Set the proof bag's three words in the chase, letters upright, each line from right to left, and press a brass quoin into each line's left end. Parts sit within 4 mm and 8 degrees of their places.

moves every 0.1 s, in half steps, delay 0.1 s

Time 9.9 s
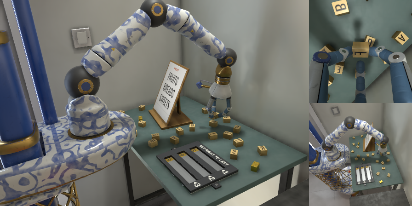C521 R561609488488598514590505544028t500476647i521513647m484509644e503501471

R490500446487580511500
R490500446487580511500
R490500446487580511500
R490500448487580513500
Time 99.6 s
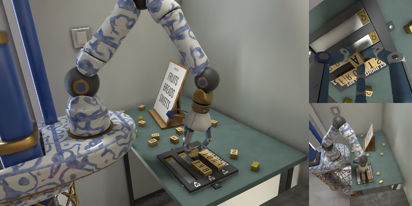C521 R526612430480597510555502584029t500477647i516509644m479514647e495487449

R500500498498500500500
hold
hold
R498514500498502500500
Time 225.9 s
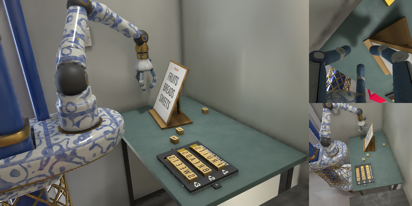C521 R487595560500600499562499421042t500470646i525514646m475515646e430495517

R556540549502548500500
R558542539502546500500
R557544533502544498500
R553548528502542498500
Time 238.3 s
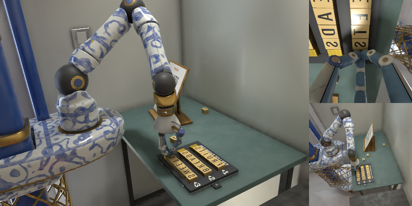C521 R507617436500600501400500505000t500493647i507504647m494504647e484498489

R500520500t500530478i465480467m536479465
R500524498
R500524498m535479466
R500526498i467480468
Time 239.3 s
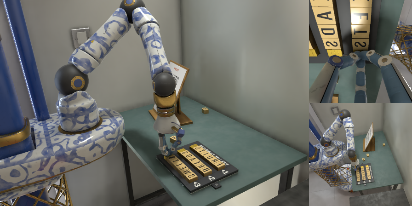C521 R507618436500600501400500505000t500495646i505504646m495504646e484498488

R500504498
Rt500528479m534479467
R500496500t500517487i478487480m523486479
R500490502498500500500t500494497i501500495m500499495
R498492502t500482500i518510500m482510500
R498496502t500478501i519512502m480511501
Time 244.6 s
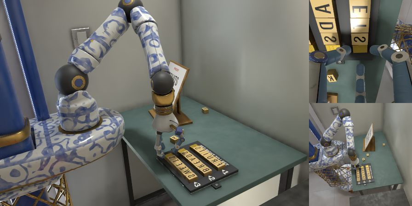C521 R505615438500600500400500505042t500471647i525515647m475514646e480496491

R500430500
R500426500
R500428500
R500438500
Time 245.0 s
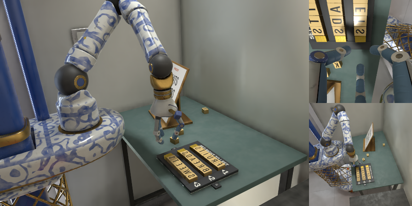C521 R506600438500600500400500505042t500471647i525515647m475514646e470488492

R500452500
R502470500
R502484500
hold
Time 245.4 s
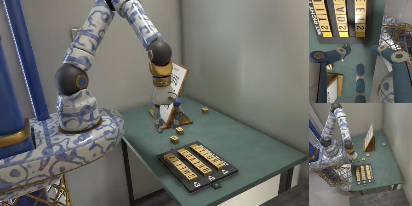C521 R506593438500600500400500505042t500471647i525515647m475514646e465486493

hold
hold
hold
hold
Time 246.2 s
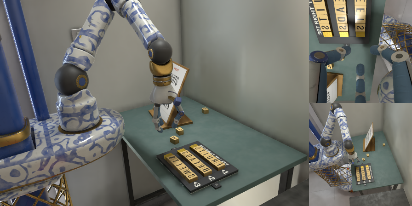C521 R506592438500600500400500505042t500471647i525515647m475514646e465486493

done
